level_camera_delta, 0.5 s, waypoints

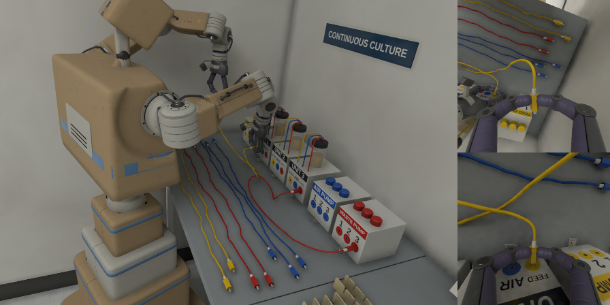R 144 599 1216, -10 96 26, -33 -28 90, 5, tips 0 -11 130, 0 10 131. L -17 408 1290, 0 100 0, -65 0 76, 5, tips 0 12 129, 0 -10 130. Base. Camera 635, 3 46 89, 100 -7 0

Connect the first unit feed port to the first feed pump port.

R512499504500500499495t500523481i500466466 L499500500500500500495t500480486i500531467 B500500500
